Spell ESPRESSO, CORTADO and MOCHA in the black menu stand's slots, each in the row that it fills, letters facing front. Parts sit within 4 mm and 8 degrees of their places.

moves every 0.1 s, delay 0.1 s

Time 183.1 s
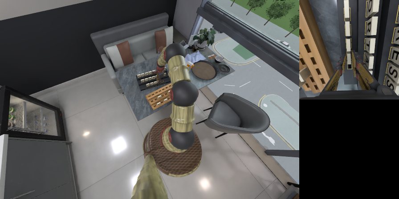C564 R527739429500600500466500594019e532590360

hold
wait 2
R500495499
R500492499
R500484499
R500477497
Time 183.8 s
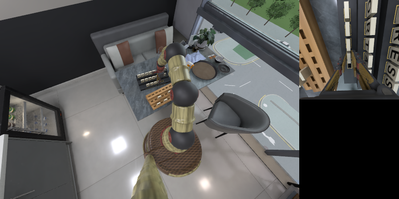C564 R527736428500600500466500594019e532588359

R503472490501499500500
R506473479500498500500
R510480464500497500500
R512488454499496500500
R515496446499496500500
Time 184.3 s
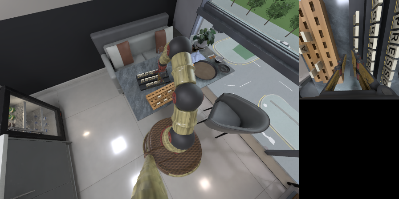C564 R530726416500600501463499593019e535574350

R515498446499496500500
R515499445499495500500
R515499445499495500500
R516500444499496500500
R515502445499496500500
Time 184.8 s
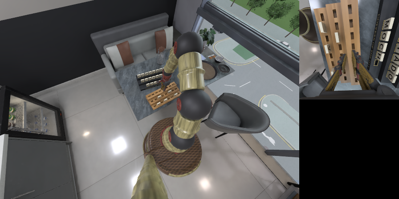C564 R538726388500600501455499589019e539564339

R514505451499496500500
R511507459499496500500
R507507472
R504506485
R502503494
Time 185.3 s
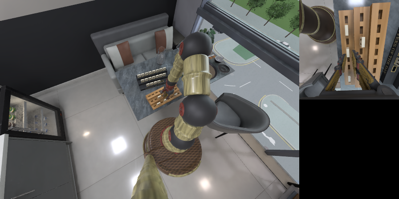C564 R543730371500600500451499587019e542563335

R501501498
R500499499
hold
hold
R500508499
R499518499
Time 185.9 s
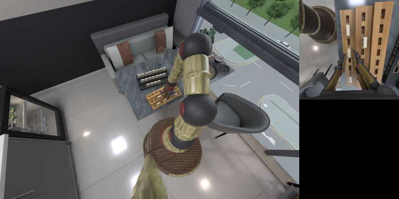C564 R543730370500600500451500587019e542564336

R499524498500499500500
R500521500501499500490
R500515499
R500509499
hold
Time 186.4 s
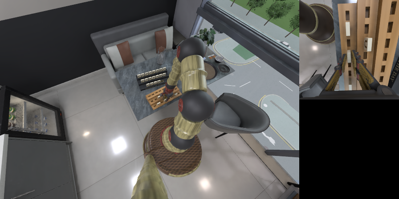C564 R543741370500600500450500587019e542572341

hold
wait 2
R500499499
R500499499500500500497
hold
hold
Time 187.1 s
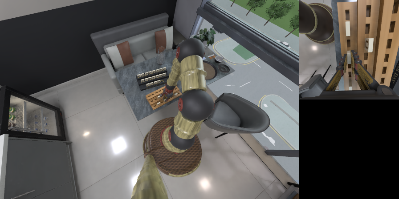C564 R543742370500600500450500587011e542572342

R500496499
R500493499
R500485500
R500476501500497500500
R499468508500485500500
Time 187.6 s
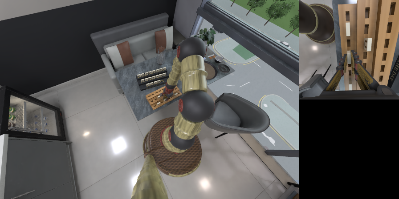C564 R543737370500600500449500586011e542568338

R498466516500472500500
R497470528500458500500
R497476537500448500500
R497486543499444500500
R496492545500443500500
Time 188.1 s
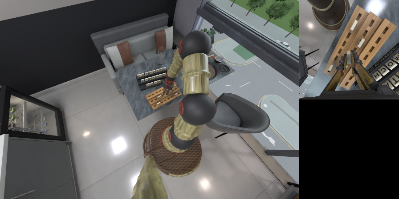C564 R542723386500600500404500528011e541562337

R496497544500443500500
R496498544501443500500
R496498544501443500500
R495498543501442500500
R495499544501442500500
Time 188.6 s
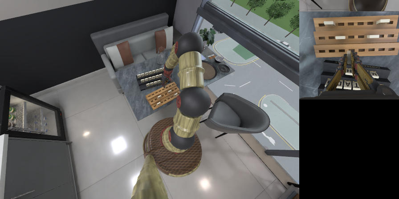C564 R539723408500600500426500433011e540570346

R496501544501443500500
R496504543501443500500
R496506540501444500500
R497509531501452500500
R498510521501463500500
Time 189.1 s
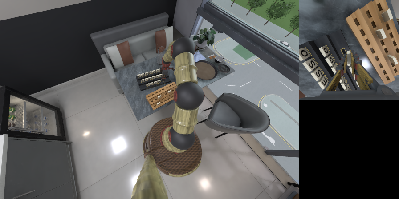C564 R537726429500600500514500401011e538582356

R499509510501478500500
R500506503501490500500
R500503499
R500501499
hold
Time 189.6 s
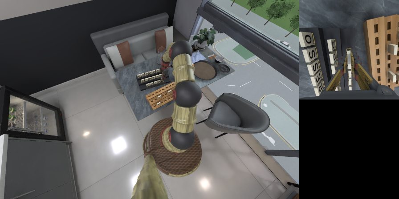C564 R537730432500600500534500406011e538586358

hold
hold
R499504499
R499509498
R499513498
R499511499
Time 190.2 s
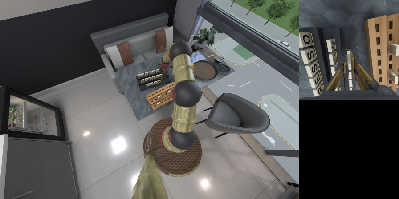C564 R537733432500600500534500406011e538589360

R499509499
R500506499
R500505499
R500505499
hold
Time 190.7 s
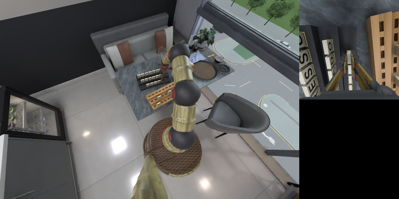C564 R537738432500600500534500406011e538592361

hold
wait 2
R500499499500500500508
hold
hold
Re500501505
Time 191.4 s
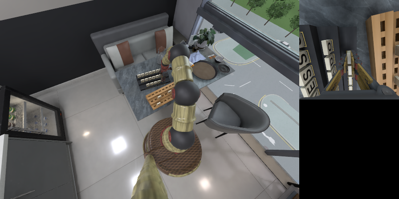C564 R537739433500600500534500406015e538592361

hold
hold
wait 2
R499496499
R499492499
R500483499
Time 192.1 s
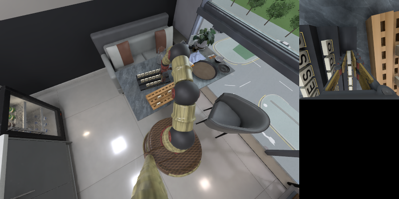C564 R537738432500600500534500406019e538591361

R500473498500500500540
R500463497500500500540
R499457494500500500540
R500454488500500500540
R500453480500500500540
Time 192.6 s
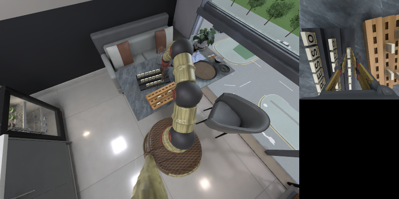C564 R537722431500600501534501406020e538577354

R501455472500500500540
R500459467499500500540
R500468465499500500540
R500479466499500500540
R501489470499500500540
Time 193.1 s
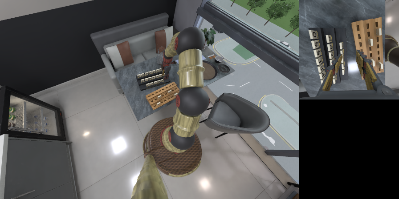C564 R537703416500600502534501406059e539559339

R501495476499500500540
R501498484499500500540
R500499491499500500540
R500499497500500500540
R500499498500500500533
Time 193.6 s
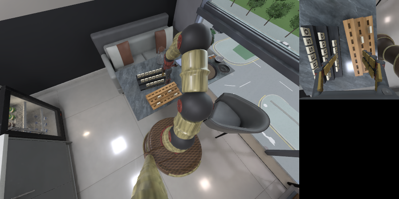C564 R538701408500600501534501406103e539556335

hold
hold
hold
hold
hold
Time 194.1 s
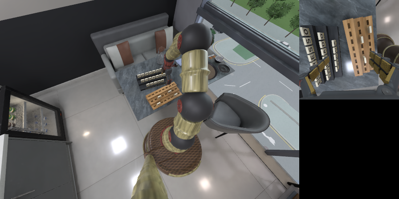C564 R538701408500600501534501406132e539556335

hold
hold
hold
hold
hold
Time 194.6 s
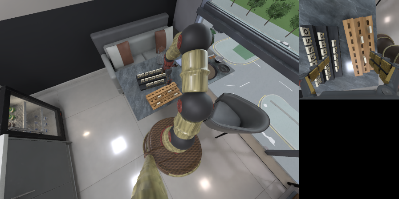C564 R538701408500600501534501406132e539556335

hold
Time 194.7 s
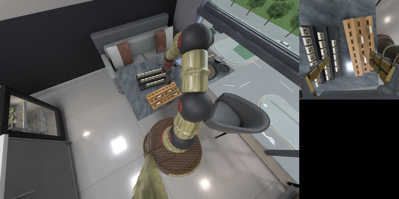C564 R538701408500600501534501406132e539556335

R500498499
done
